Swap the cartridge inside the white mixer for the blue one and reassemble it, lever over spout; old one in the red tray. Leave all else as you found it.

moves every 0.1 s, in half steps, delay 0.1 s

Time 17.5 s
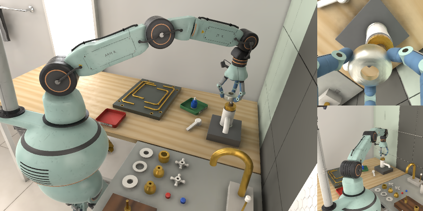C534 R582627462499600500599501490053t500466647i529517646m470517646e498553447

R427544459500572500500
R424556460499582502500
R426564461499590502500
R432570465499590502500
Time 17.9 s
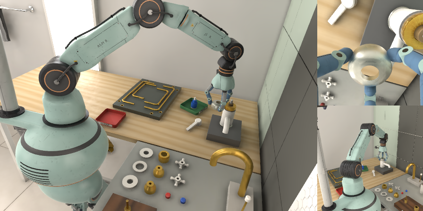C534 R567635454500600501582501443053t500466647i529517646m470517646e489537445

R439576469499588502500
R449584473499584502500
R455588477499580502500i482490493m519486492
R470584484499566502500
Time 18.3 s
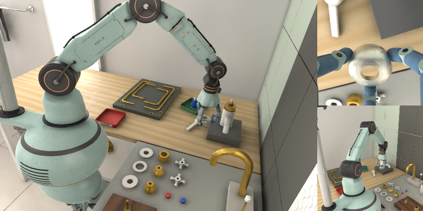C534 R554652447500600501529501404053t500466647i529517646m470517646e487535443

R483578489500550500500
R492562495498530499500
R498544499498512499500
R499536502500504500500
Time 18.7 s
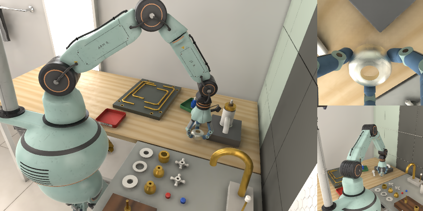C534 R550669445500600501491501400053t500466647i529517646m470517646e492541443

R499530502
R500518500
hold
hold
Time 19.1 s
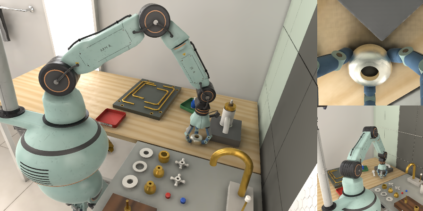C534 R550675445500600501489501401052t500466647i529517646m470517646e495545443

R500502500500502500500t500510498i490494497m511493497
R500500500500504500500t500501500i499499500m501499500
R500500500500504500500t500498500i502501500m498501500
R500498500t500496500i503502500m497502500
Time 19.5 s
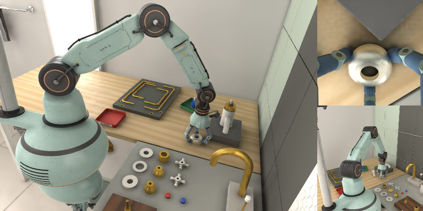C534 R550675445500600501488501401054t500465647i529518646m469517647e495545443

R500480500t500491500i508504500m493504500
R502456501t500488499i511506500m490506499
R502434501499508502500t500491500m493505500
R503424502499518502500t500496500
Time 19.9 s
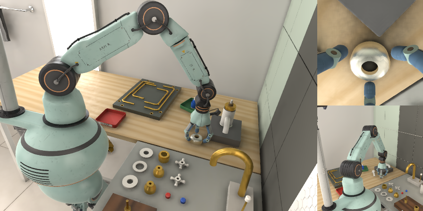C534 R550670445500600501487501401071t500456647i537522646m462521647e493542443

R515410507500530500500i502501500
R523404512500538500500
R533406518499544502500
R545410523499550502500
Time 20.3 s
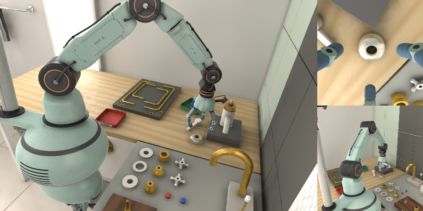C534 R553651446501600501467501406080t500451647i541524646m459524647e486533443

R556416530500552500500
R565424536500552500500
R573438541500552500500
R580454542500550500500
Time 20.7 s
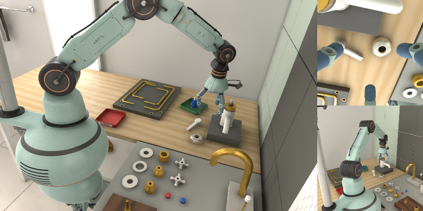C534 R564633453501600501434501425080t500451647i541524646m459524647e486533444

R587476545500546500500
R589496546500540500500
R569516536500528500500
R546524524501518498500
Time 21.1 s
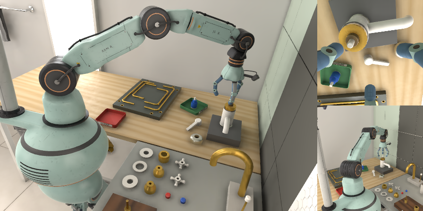C534 R582626462500600500412500452080t500451647i541524646m459524647e497552447

R523518512501510498500
R507508504
hold
hold
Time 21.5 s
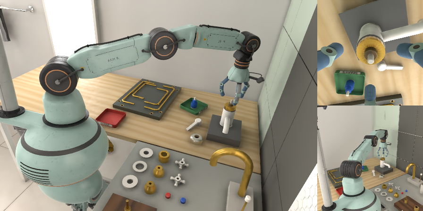C534 R588629465501600500408501461080t500451647i541524646m459524647e502566448

R500520500t500505500i496497501m504497500
R500538500
R500546500t500505500i496497500m504497500
R500544500t500505500i495497500m505498500
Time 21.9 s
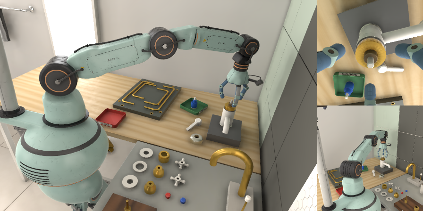C534 R588633465501600500408501460074t500455647i539522647m461522647e502566448

R500536500t500505500i495497500m505498500
R500524500t500506500i495498500m505498500
R500510500t500506500i495497500m505497500
Rt500506500i495497500m505497500
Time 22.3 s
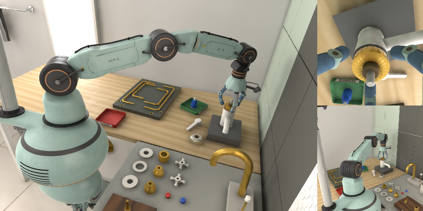C534 R588641465501600501408501460062t500461647i534519647m466520647e503568449

Rt500506500i495497500m505497500
R500500500t500506500i495497500m505497500
Rt500506500i495497500m505497500
Rt500502499i498499499m502499499
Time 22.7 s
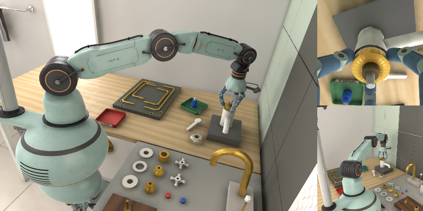C534 R588641465501600501408501460048t500469647i528516647m472516647e503568449

Rt500513495i483490493m516490493
Rt500525489i469482483m530482483
Rt500532483i461478474m538478474
hold
Rm537478475
Rt500530485
hold
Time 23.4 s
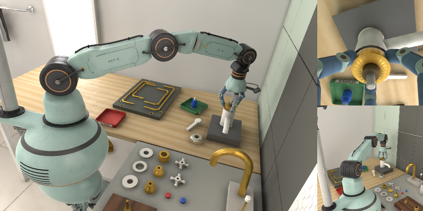C534 R588642465501600500408501460043t500472646i526515646m474516646e503568449

hold
hold
R498496499
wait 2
R498496499500494500500
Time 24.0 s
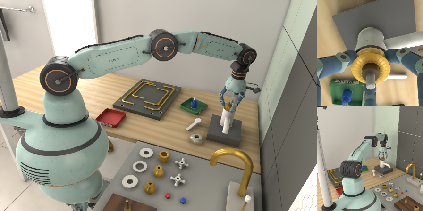C534 R588641465501600500408501460043t500472646i526515646m474515646e503568449

R498496499500484500500
R498496499500476500500
R498496499500466500500
R498496499500456500500
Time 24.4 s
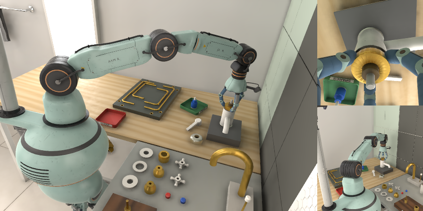C534 R588641465501600500414501448043t500472646i525516646m473515646e503568449

R498496499500450500500
R498496499502464501500
Ri464478475m538480476
hold
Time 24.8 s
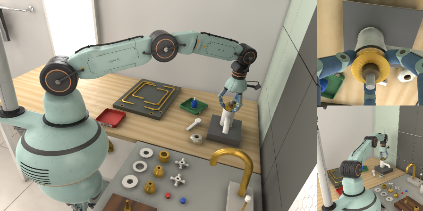C534 R588641465500600501432501427043t500472646i525516646m473515646e503569449

hold
R498496499500476500500t500526487i467480479m534482480
R498496499501450498500t500524489i470482482m531484483
R498496499501422498500t500522491i473483485m528485486
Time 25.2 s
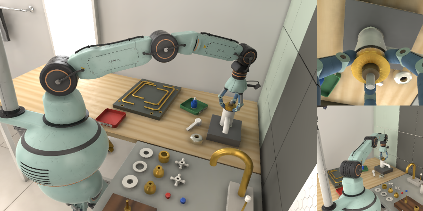C534 R588641466500600501442501419043t500471646i526515646m474515646e503569448

R498496499500400500500t500520492i474484486m527486487
R501496498500390500500t500520492i475485487m526487488
R501496498503388499500t500519492i476486488m525488488
R501496498503390499500t500519493i477486489m524488489
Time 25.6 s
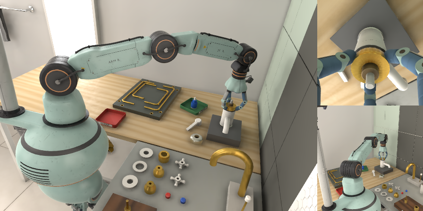C534 R588641466500600501512501401044t500471646i526515646m473515646e503569449

R501496498501390498500t500518493i478486489
R500496500501388498500
R500496500500388500500m523489490
R501496498500388500500i479487490
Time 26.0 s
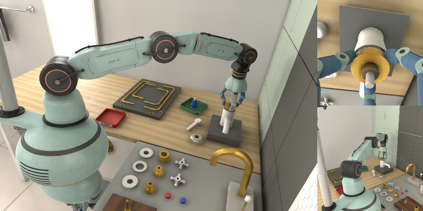C534 R588641465499600500581501442044t500470646i526515646m473515646e503570448

R501494498501388498500t500518493
R500494500503390499500m523490490
R500494500502390501500
R502494501500390500500
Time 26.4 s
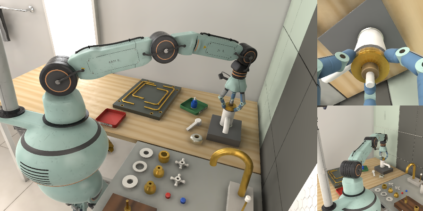C534 R588641465499600500598501520044t500470646i526515646m474515646e503570449

R502494501501386498500
R500494500503388499500
R500494500503388499500
R500494500501388498500
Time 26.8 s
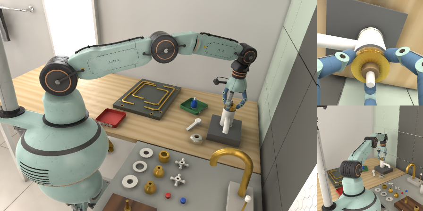C534 R588641465500600499551501586044t500470646i527514647m474515646e503570449

R500494500501388498500i477488489m521489491
R500494500500388500500
R500494500500386500500
R499494502501388498500
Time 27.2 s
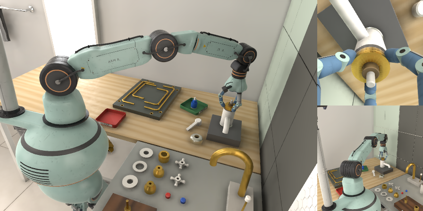C534 R588641465500600499470501596044t500471646i527515647m474516646e503569449

R500492500501388498500
R500492500500386500500
R500494500500390500500
R499492502500414500500
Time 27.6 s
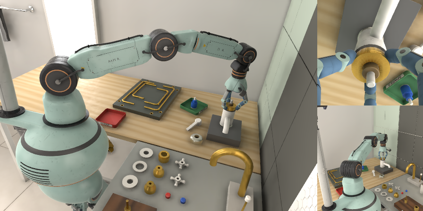C534 R588641465501600500409501541044t500471646i527515647m474516647e503568449

R499492502500438500500
R500494500501464498500
hold
Rm522488490
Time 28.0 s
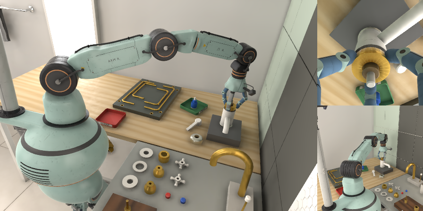C534 R588641465501600500400501503044t500471646i526516647m474516647e503567449

hold
Rt500513495i483490492m517491493
R497496501500502500500t500504499i494496498m506497498
R498498499500506500500t500499500i501500500m499500500
Rt500497500i502502500m497502500
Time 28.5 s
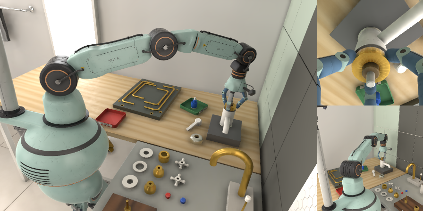C534 R588641465501600500400501505046t500470647i528516647m473516647e503567449

R500500500499504502500t500496500i503503500m496502500
R500500500499522502500t500493500i505504500m494503500
R499502502500548500500i504502500m496502500
R499500502500578500500t500497500m498501500
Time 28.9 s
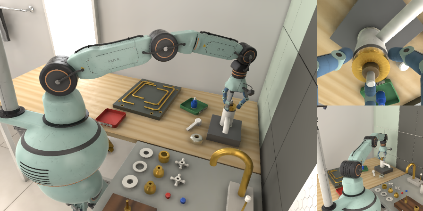C534 R588641465501600500402501518058t500464647i532519647m468519647e503568449

R498500499500598500500
R500502500499606502500
R500500500499608502500
R500502500499610502500
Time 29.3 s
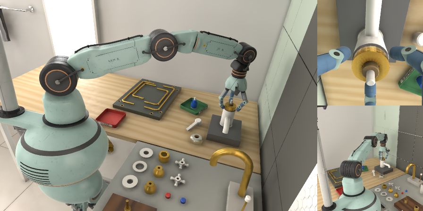C534 R588641465500600499439501579060t500462647i533519647m467520647e503568449

R500498500500608500500
R500500500500610500500
R500500500499610502500
R500500500499612502500
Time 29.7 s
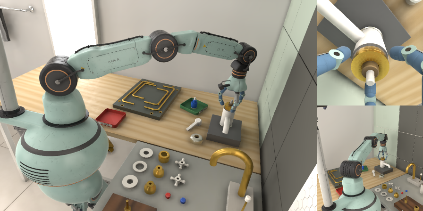C534 R588640465500600499515501599060t500462647i533519647m467520647e503569449

R500500500498612499500
R500498500498608499500
R500498500500610500500
R500500500500608500500
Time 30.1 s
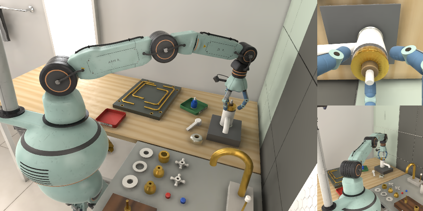C534 R588640465500600499583501555060t500462647i533519647m467520647e503570449

R500500500499610502500
R500500500499610502500
R500502500500612500500
R500498500500610500500
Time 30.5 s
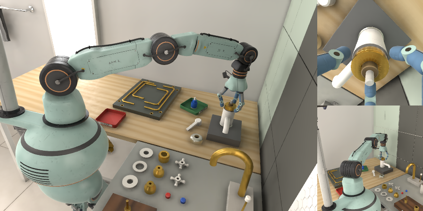C534 R588641465499600500597501476060t500462647i533519647m467520647e504571449

R500498500500610500500
R500500500500608500500
R500500500500608500500
R500500500499610502500
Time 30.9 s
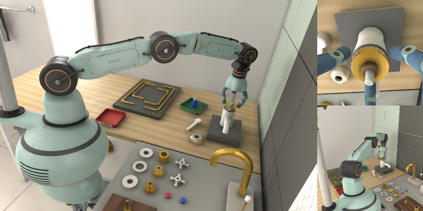C534 R588640465499600501548501413060t500462647i533519647m467520647e503570448

R500500500497610501500
R500500500498610499500
R500498500500610500500
R500498500500610500500
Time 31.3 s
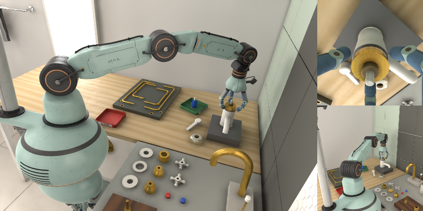C534 R588640465500600501468501405060t500462647i533519647m467520647e503568448

R500500500499604502500
R500500500499586502500
R500500500500564500500
R500498500498534499500
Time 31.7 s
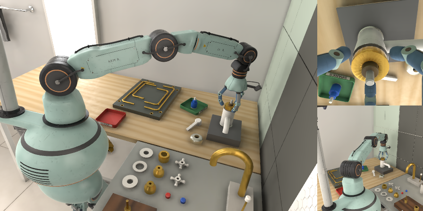C534 R588640465500600501414501448060t500462647i533519647m467520647e503568448

hold
hold
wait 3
R500502500
hold
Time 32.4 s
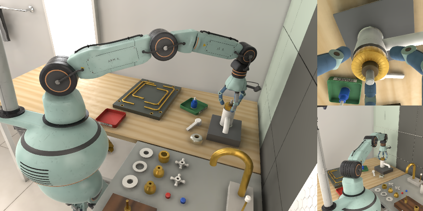C534 R588640465501600500410501457060t500462647i533519647m467520647e503567449

R500502500
hold
hold
R500500500500506500500t500506500i495497500m505497500
R500500500500510500500
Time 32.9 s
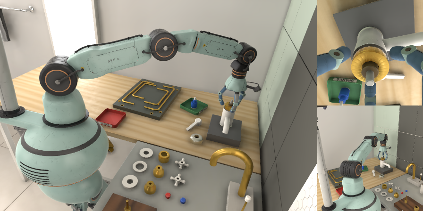C534 R588640465501600500410501456060t500462647i533519647m467520647e503568449

R500500500500508500500t500506500i495497500m505497500
Rt500506500i495497500m505497500
Rt500501500i495497500m505497500
R500500500500496500500t500504498i495497498m505497498
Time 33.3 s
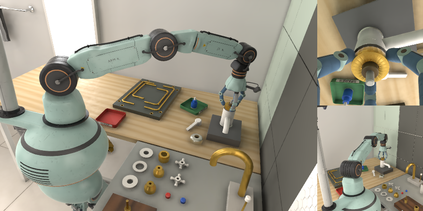C534 R588640465501600500408501461048t500468647i528516647m472517647e503568449

R500500500500476500500t500511496i487492495m513492495
R500500500500452500500t500518493i480488490m520488490
R500498500502424501500t500519493i478487489m523487489
R500498500503402499500
